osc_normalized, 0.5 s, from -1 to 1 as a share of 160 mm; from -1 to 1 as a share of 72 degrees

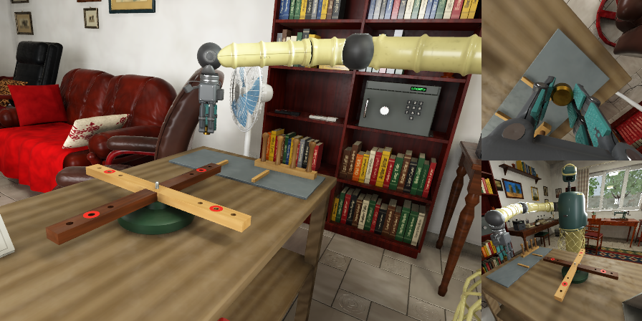R 991 -51 912, 0 -1 -100, 45 -89 1, 35. Base. Camera 349 792 1124, 49 -82 -30, -85 -53 7

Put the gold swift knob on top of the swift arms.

[-0.234, 0.649, 0.040, 0.007, 0.005, 0.704, 1.00, 0.000, 0.000, 0.000]
